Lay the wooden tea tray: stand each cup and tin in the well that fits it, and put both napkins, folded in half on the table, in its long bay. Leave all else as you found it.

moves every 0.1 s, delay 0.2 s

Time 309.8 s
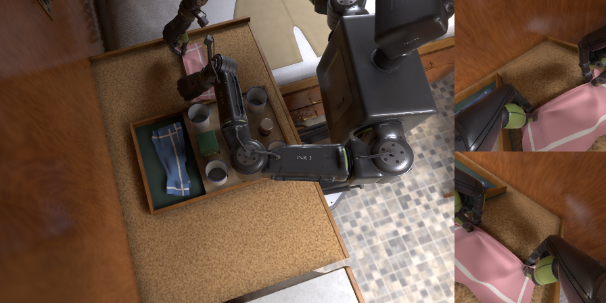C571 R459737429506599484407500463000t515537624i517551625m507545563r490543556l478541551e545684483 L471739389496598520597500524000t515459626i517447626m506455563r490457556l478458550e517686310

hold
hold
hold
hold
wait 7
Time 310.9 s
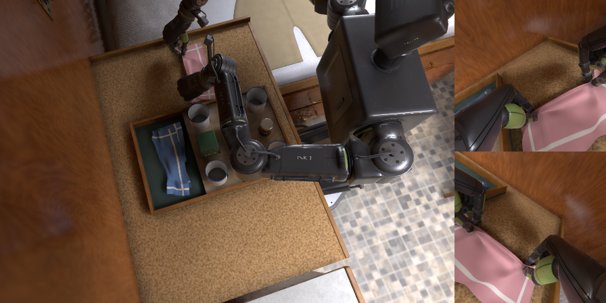C571 R459737429506599484407500463000t515537624i517552625m507545563r490543556l478541551e545684483 L471739389496598520597499524000t515459626i517447626m506455563r490457556l478458550e517686310

hold
hold
hold
hold
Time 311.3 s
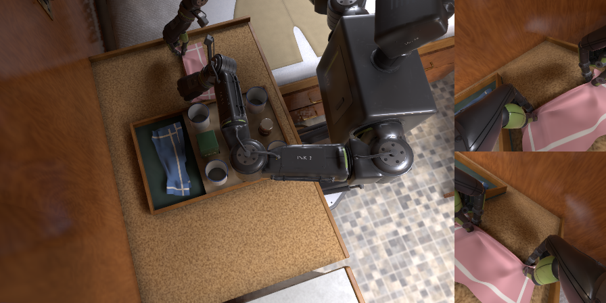C571 R459737429506599484407500463000t515537624i517552625m507545563r490543556l478541551e545684483 L471739389496598520597499524000t515459626i517447626m506455563r490457556l478458550e517686310

hold
hold
hold
hold
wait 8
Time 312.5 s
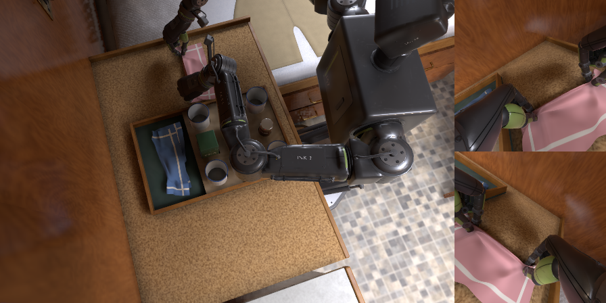C571 R459737429506599484407500463000t515537624i517552625m507545563r490543556l478541551e545684483 L471739389496598520597499524000t515459626i517447626m506455563r490457556l478458550e517686310

hold
hold
hold
hold
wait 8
